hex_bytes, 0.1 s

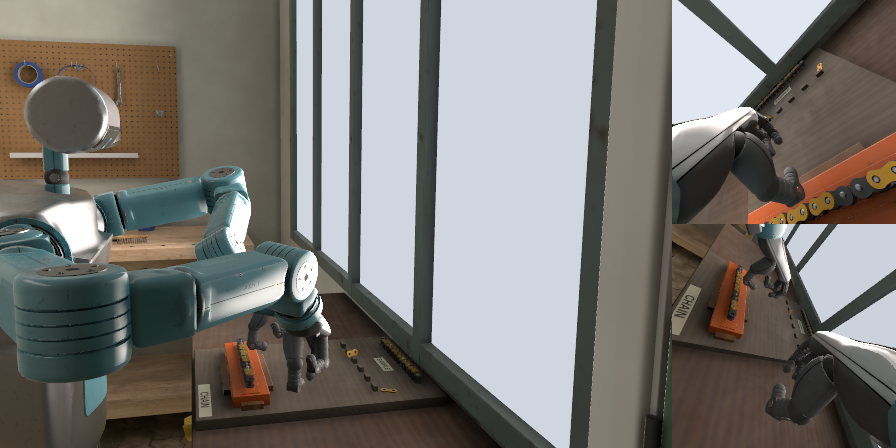R -41 355 840, 0 100 0, 37 0 93, 12, tips 18 28 107, 17 66 108, 6 43 74. L -107 385 1079, -4 100 9, -92 0 -39, 25, tips 16 -19 107, 17 -75 108, 7 -44 74. Base. Camera 445, 0 13 99, 100 -1 0

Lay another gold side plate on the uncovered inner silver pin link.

800800800800800800E068008008008008008008008008007ED6E28267F378675ABD0800800800800800800800800800800800800
